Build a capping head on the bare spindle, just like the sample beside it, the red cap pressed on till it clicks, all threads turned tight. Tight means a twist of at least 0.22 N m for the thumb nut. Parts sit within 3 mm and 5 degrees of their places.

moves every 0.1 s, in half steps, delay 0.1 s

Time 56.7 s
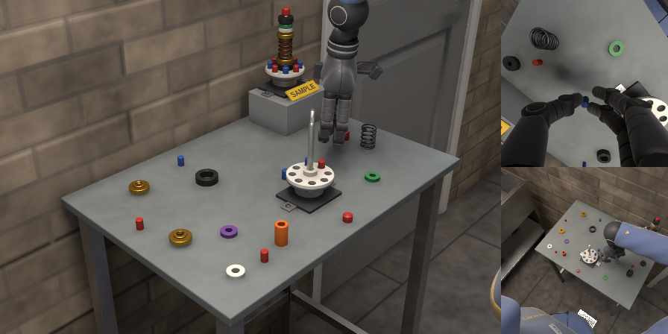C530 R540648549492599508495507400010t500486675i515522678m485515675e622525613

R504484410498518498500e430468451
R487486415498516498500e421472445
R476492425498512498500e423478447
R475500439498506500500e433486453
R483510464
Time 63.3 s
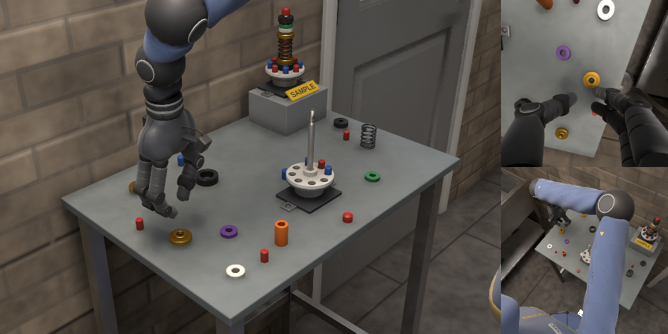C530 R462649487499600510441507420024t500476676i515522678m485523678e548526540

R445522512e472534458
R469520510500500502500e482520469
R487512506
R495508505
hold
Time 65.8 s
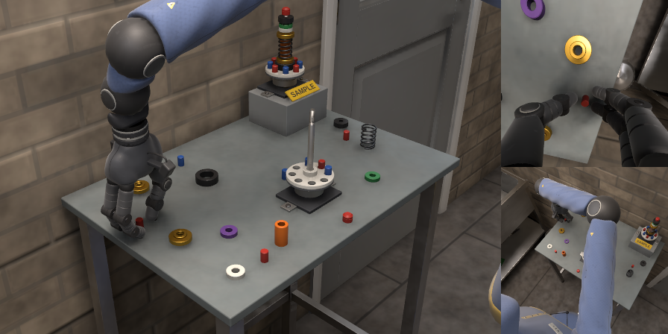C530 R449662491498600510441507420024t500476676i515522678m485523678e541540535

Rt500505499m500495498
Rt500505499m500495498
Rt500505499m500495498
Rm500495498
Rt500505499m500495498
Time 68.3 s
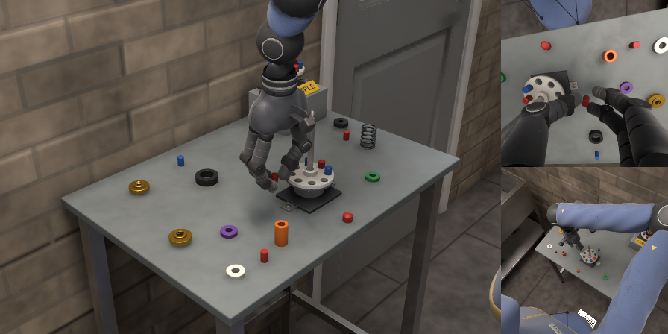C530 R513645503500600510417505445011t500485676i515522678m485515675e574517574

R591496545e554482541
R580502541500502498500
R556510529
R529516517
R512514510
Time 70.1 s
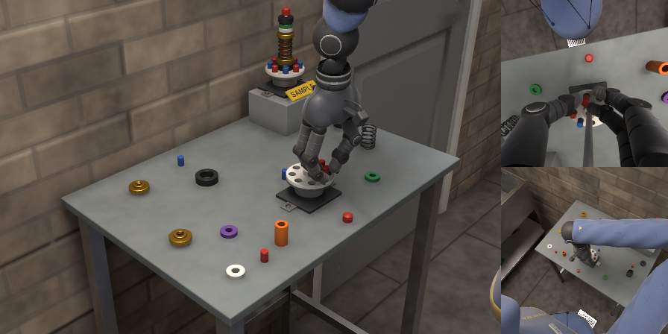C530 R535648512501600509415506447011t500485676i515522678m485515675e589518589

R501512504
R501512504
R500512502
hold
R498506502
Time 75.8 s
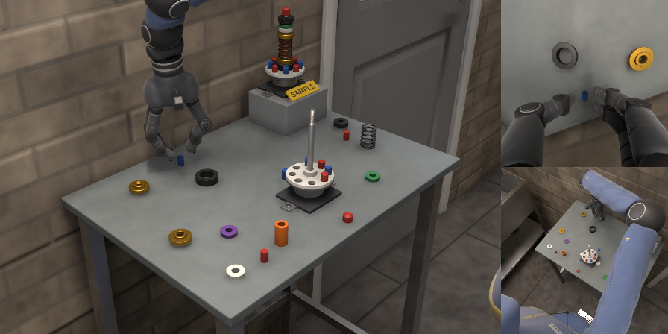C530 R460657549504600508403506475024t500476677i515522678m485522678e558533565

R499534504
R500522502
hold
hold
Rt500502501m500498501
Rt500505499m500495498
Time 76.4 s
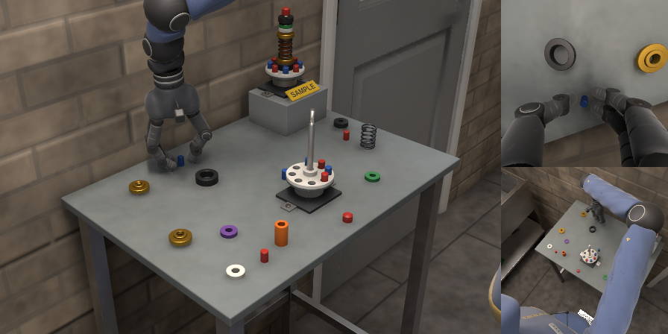C530 R460662549504600508403506475024t500476677i515522678m485522678e557537566

Rt500506499m500495498
Rt500506498m500495498
Rt500506499m500495498
Rt500505499m500495498
Rt500505499m500495498
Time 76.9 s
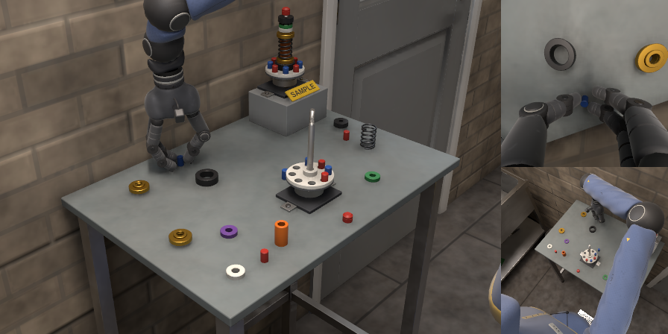C530 R460662549504600508403506475012t500484675i515522678m485516676e557537566

Rt500505499m500495498
Rt500505499
hold
hold
R500488502
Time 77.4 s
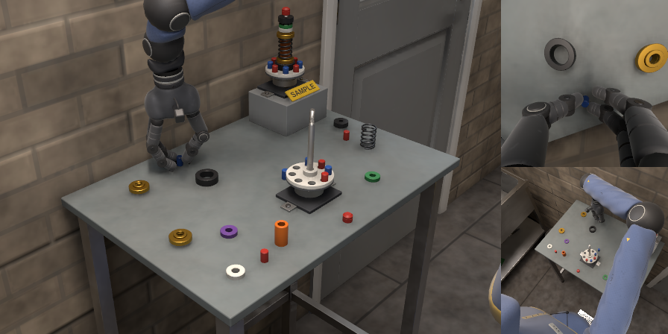C530 R460662549504600508403506475010t500487675i515522678m485515676e557537566

R502474500e499474482
R514468487500502500500
R530472472
R545474455500506498500
R557478441500510498500
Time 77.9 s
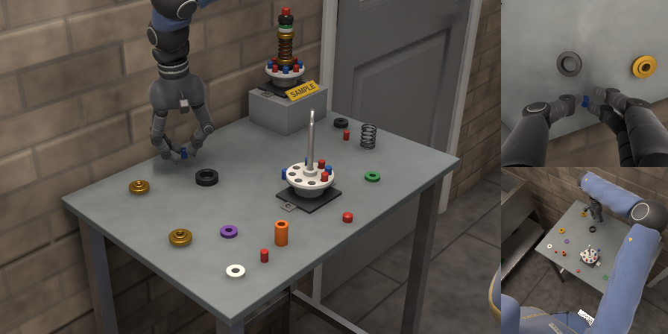C530 R464655545504600509403506477010t500487675i515522678m485515676e560532567

R565484432500512500500e517472505
R571486430500514500500e517472505
R574488434498516498500e515480505
R576490438498516498500e516486509
R582488445498516498500e518486511
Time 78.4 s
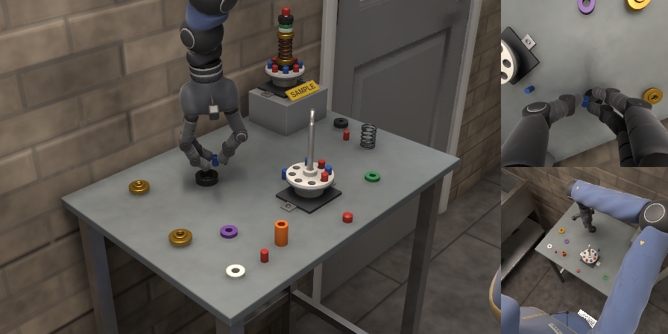C530 R483650526505600508401506489010t500487675i515522678m485515676e567525571

R587486450500516498500e518484511
R590486458500516498500e521484515
R591486465498516498500e526484518
R597486473497512496500e530484521
R598488479497506496500e532464507
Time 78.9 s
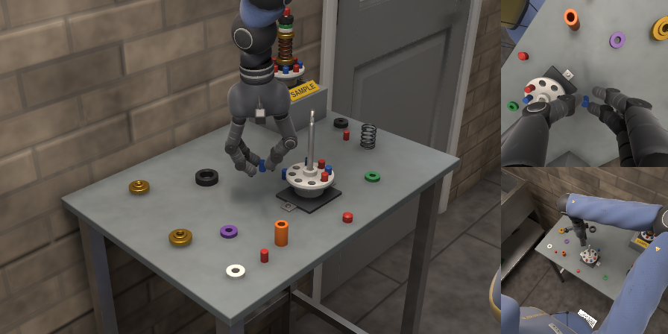C530 R507645513505600508400505504010t500487675i515522678m485515676e575521578

R588492482e531448492
R574498485e521462490
R551508491e508488497
R528514497
R512514500
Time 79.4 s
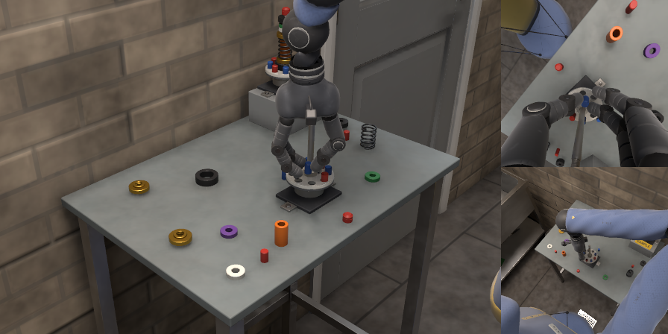C530 R526644509506600507400506505010t500487675i515522678m485515676e584513581

hold
hold
R501502504
hold
hold
hold
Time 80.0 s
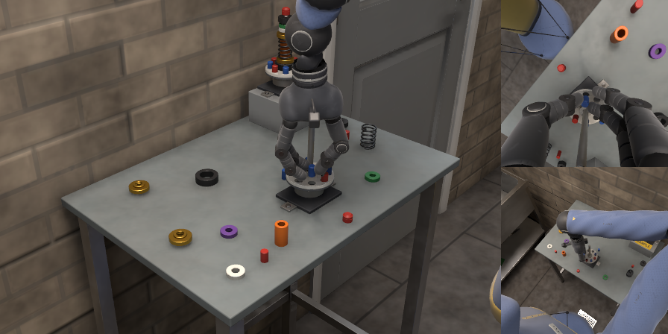C530 R527645508507600507400507505010t500487675i515522678m485515676e584514582

R500506502
R500508502
R501512504
R501512504
R501512504
R501512504
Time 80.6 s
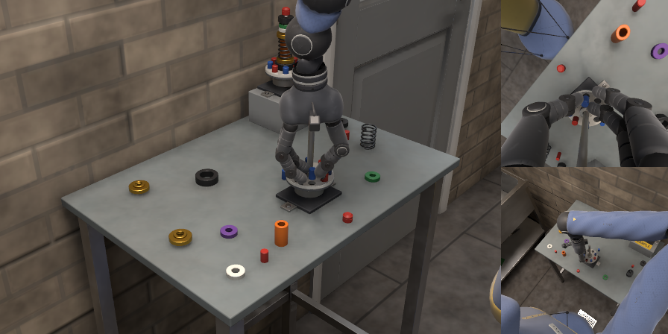C530 R528647508507600507400507505010t500487675i515522678m485515676e583516583

R501512504
R500512502
R498512502500498500500
R498512502
R500510502
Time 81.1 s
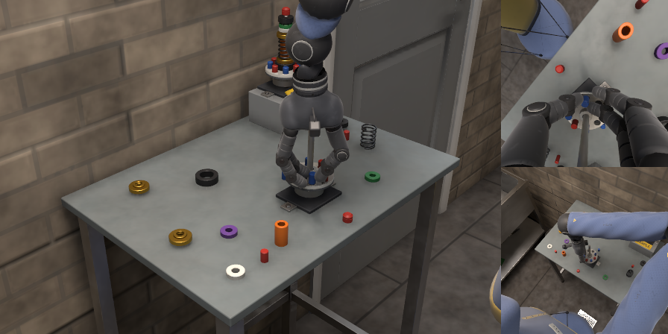C530 R528649509507600507400507504010t500487675i515522678m485515676e582517583

hold
hold
hold
Rt500498499m500502499
hold
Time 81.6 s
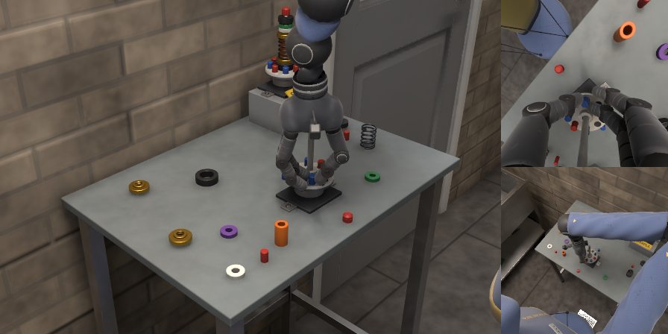C530 R528650508507600507400507504010t500487676i515522678m485515676e582518583

Rt500498499
Rt500497499m500502499
Rt500496500m500503500
Rt500495501m500504501
Rt500494502m500501501
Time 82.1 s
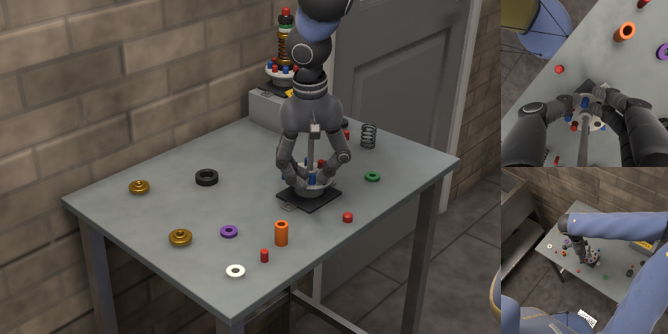C530 R528650508507600507400507504015t500483674i515522678m485518675e582518583

Rm500499501
hold
Rt500498501
Rm500500501
hold
R499500504m500504502
R499484504
R500464502500498500500e507466481
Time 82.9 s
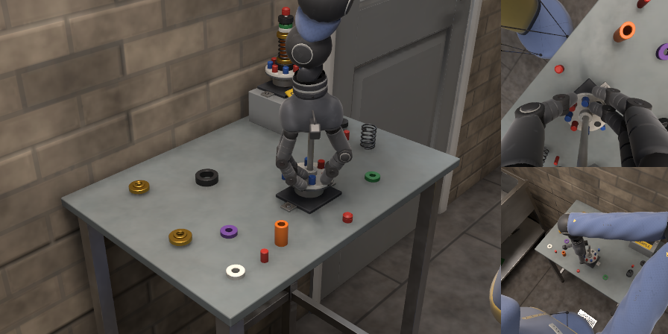C530 R528650509507600507400507504022t500476677i515522678m485519677e582518583

R497448494500484500500e509450472
R492442487500468500500e506446462
R486458476500448500500e492454453
R478480467500432500500e478464445
R475500462500422498500e467474443
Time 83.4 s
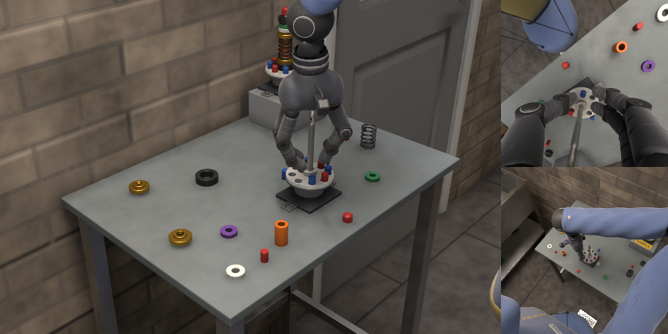C530 R526637505505600509402506481024t500476677i515522678m485522678e585507578

R477512459500418498500e466482445
R477518461500418500500e467488449
R479520463498418500500e469490453
R479520463498418500500e472490454
R477520461498418500500e472492454
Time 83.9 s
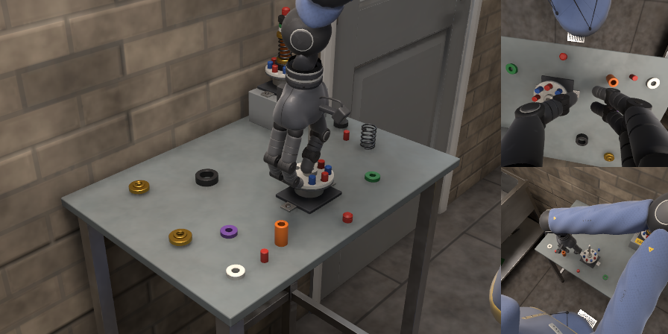C530 R519640494498599510442507419024t500476677i515522678m485522678e578503567

R477520461498418500500e472496456
R477520463500418500500e472498458
R477520463500418500500e475498460
R475520462498418500500e475498460
R475520464498418498500e475498462
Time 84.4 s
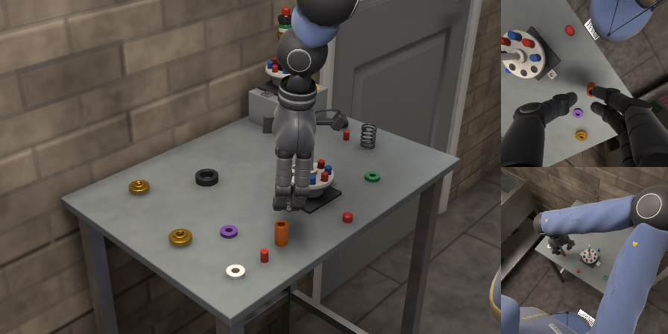C530 R513645483492599506515507401024t500476677i515522678m485522678e573503558

R477522463498418498500e475502460
R475528462498426500500e470508457
R475530462498438500500e466512455
R483530471498460500500
R489526486500482502500
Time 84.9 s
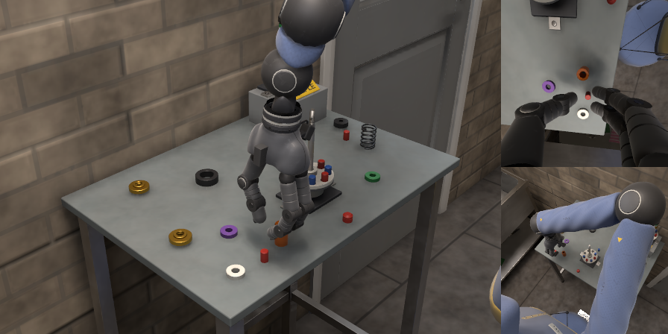C530 R506651471491600499575506434024t500476677i515522678m485522678e566504550

R495518497
R498508500498498500500
hold
hold
hold
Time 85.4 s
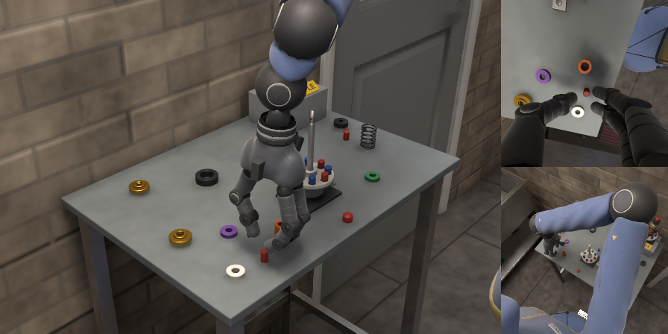C530 R505654469491600498581506441024t500476677i515522678m485522678e564507548

R503520504
R507536505
R505540505
R501534504
R500520502
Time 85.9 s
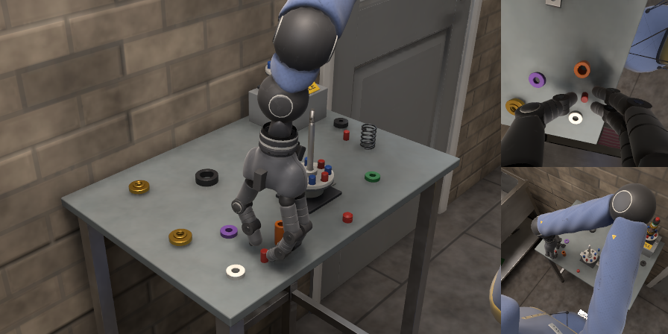C530 R506660469491600498581506441024t500476677i515522678m485522678e561510549

R500508502
hold
hold
Rt500506499m500495498
hold
Rt500506499m500495498
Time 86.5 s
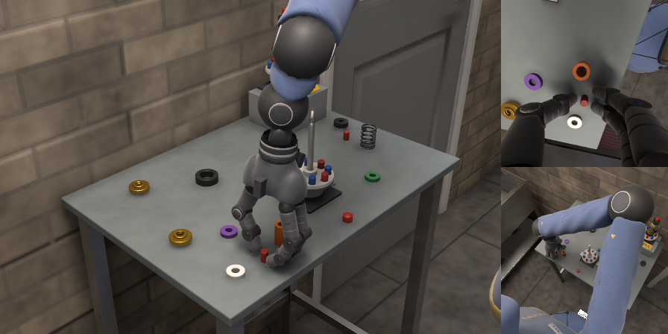C530 R506662469491600498581506441023t500477677i515522678m485522678e560512549

Rt500506499m500495498
Rt500505499m500495498
Rt500505498m500495498
Rt500506498m500496498
Rm500496498
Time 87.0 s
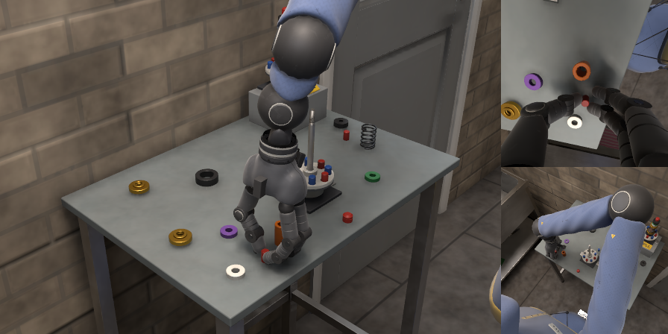C530 R506662469491600498581506441011t500485675i515522678m485515675e560512549

hold
Rt500503499
Rm500495498
hold
R501500504
R501484504e502480479
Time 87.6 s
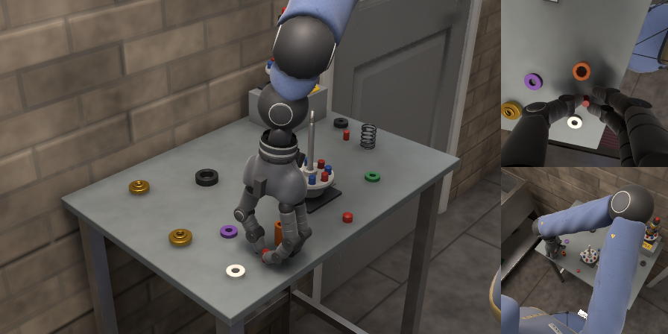C530 R506662469491600498581506441010t500487675i515522678m485515675e560512549

R501464504500494500500
R503448508500472500500
R505442517500448500500
R509456529500432498500e539454501
R513474538500422498500e535460504
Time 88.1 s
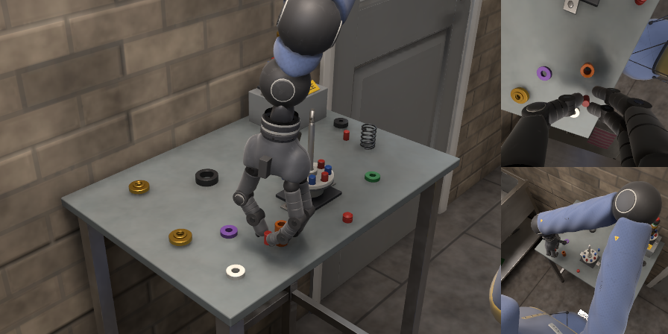C530 R506652471491600497591507459010t500487675i515522678m485515675e567503550

R514488544500418498500e529470505
R514496546498418498500e525474504
R515498548498418498500e524474498
R514496546500420500500
R514494546500420500500
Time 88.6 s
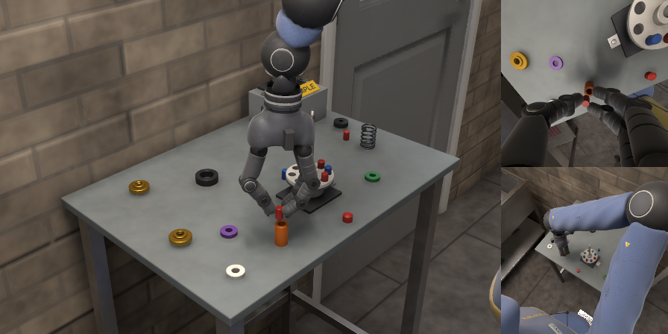C530 R510647482496600491595506532010t500487675i515522678m485515675e577495554

R512494547500420498500e515472481
R511494549500418498500e514468473
R512494545500418498500e512466467
R512494545500418498500e512468465
R512494547500418500500e511466459
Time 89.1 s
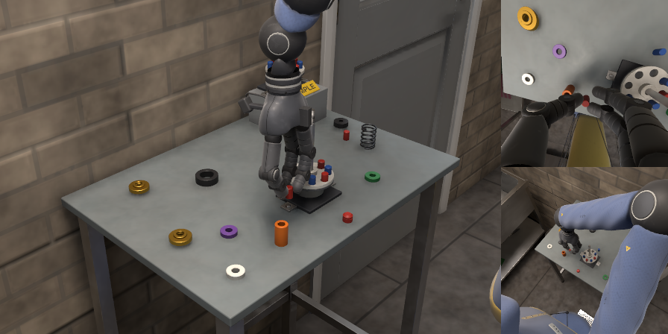C530 R514645493503600491547506588010t500487675i515522678m485515675e583488552

R512496547500418500500e510466455
R513496549500420498500e509470460
R513498550500430498500e508494501
R515502552500442498500e508516543
R514510542500462500500e502524546
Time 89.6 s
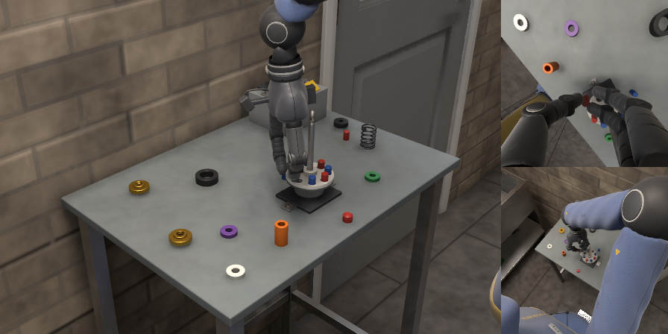C530 R518643506508600496475506597010t500487675i515522678m485515675e587482548

R507514527500482500500e497520527
R502512514e492516514
R499508506502498500500e491512508
hold
hold
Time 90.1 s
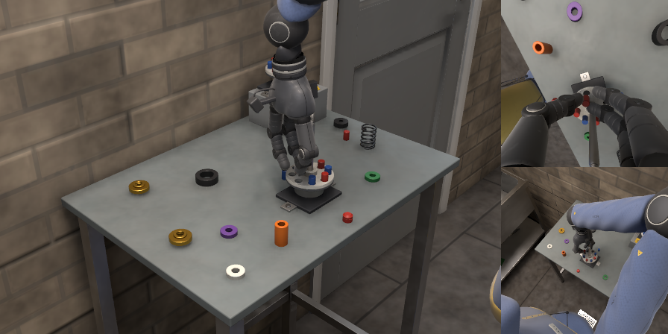C530 R520645512509600498458506590010t500487675i515522678m485515675e588488559

hold
hold
R501502504
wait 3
R498504502
R498508502498498500500
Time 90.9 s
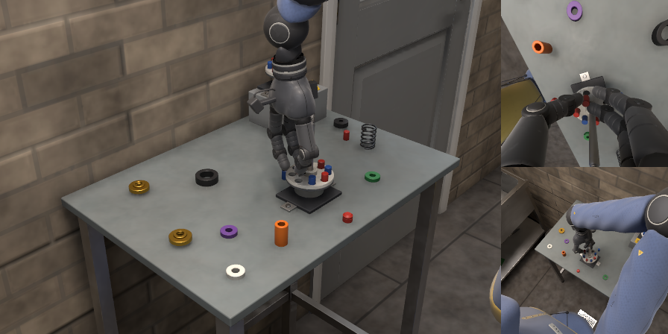C530 R520645512509600498458506590010t500487675i515522678m485515675e588488559

R499512504
R499512504
R498512502
R500512502
R501512504
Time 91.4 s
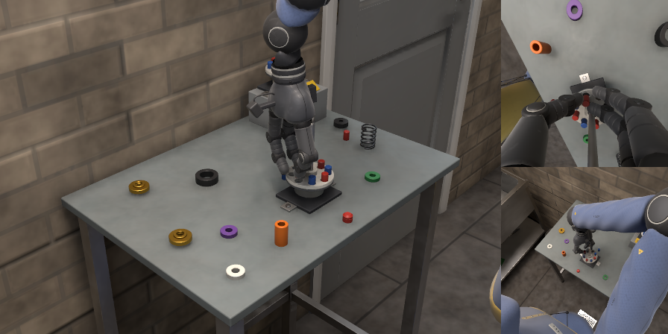C530 R520648512509600497457506590010t500487675i515522678m485515675e587490560

R499512504
R498512502
R500512502500498500500
R500510502
hold
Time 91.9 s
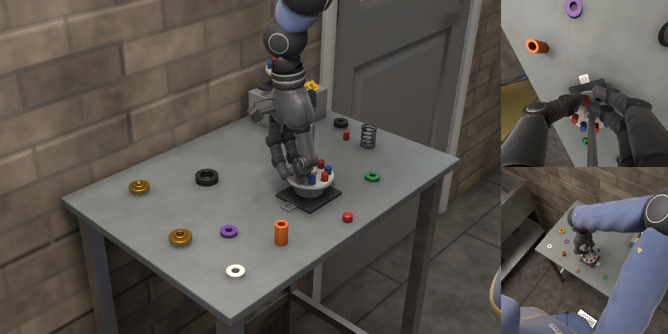C530 R520650512509600498456506590010t500487675i515522678m485515675e585491560

hold
hold
Rt500498499m500502499
hold
Rt500498499
Rt500497499m500502499
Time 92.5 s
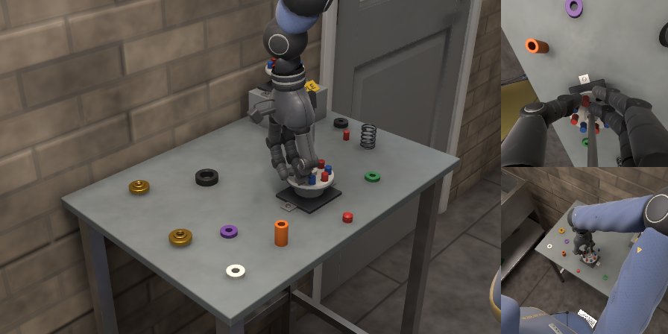C530 R520650512509600498456506590012t500485674i515522678m485517674e585492560

Rt500496500m500503500
Rt500494501m500503501
Rt500494502m500499501
hold
Rt500497502
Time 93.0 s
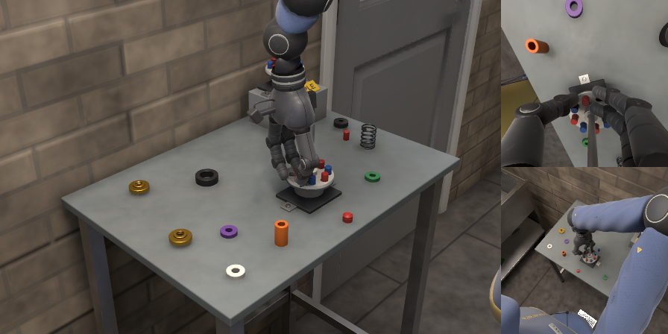C530 R520650512509600498456506590020t500478675i515522678m485519674e585491560

hold
Rm500499501
hold
R499500504m500507504
R499486504m500505503
R499468504500502500500
R497454509500508500500
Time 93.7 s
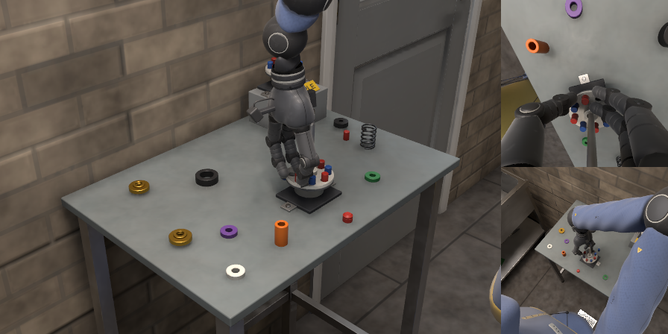C530 R519649512509600498456506590023t500476677i515522678m485521677e586491560

R495452515500516500500
R488468526500524500500
R486492533500530498500
R482510538498534498500e499514516
R482518538500534500500e495518519
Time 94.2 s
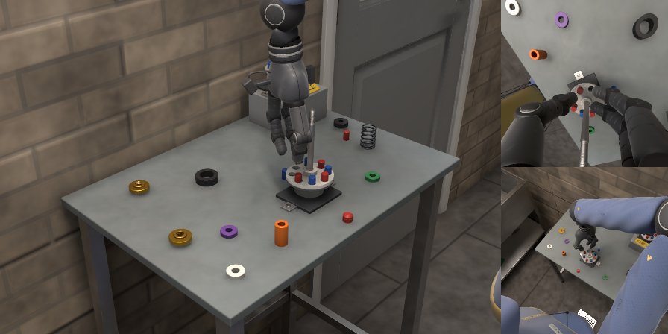C530 R518639517509600496472506596023t500476677i515522678m485522678e592488563

R485522539500534500500e495520519
R488524537500534500500e496524525
R491524538500532502500e499536541
R493524538500532502500e501546553
R497526539500534500500e502542544
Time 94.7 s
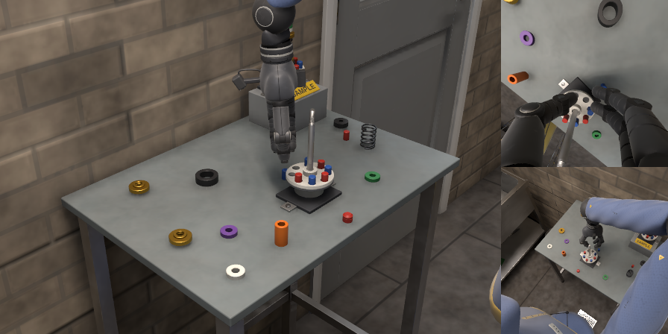C530 R514644526507600493504506600023t500476677i515522678m485522678e592496573

R499526539500534500500e503532530
R500526536500530500500e504524524
R502528532500526500500
R501528526502516500500
R501528516502508500500
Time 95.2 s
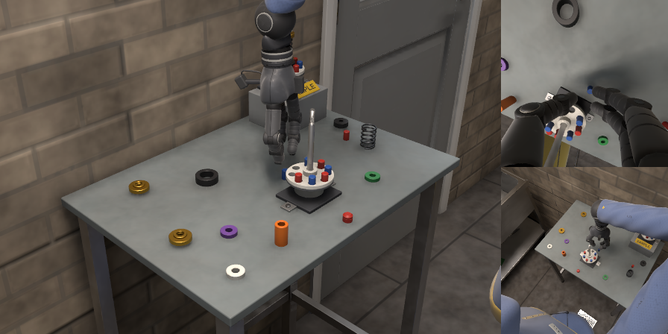C530 R513651536505599491533507594023t500476677i515522678m485522678e595506585

R499518508
R499508506
hold
R501504504
hold
hold
